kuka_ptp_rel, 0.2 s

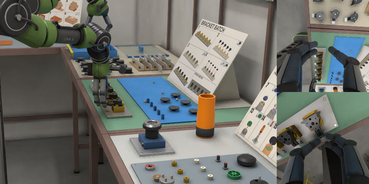R joints -37 -26 106 22 -49 140, 269 -48 843, 1 -6 -100, -39 -92 6, 11, tips 0 -14 144, 12 16 146, -12 11 144. L joints 46 -19 125 29 -79 134, 331 400 991, 0 0 -100, 100 -4 0, 28, tips 0 23 145, 12 -22 147, -12 -22 147. Torso joints 778. Base. Camera 13 -1514 1311, 24 93 -28, 97 -25 2

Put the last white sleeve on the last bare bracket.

R: PTP_REL {A1 0.48, A2 0.25, A3 -0.22, A4 0.86, A5 -0.05, A6 -0.73}
R: GRIP(0.0)
L: GRIP(27.8)
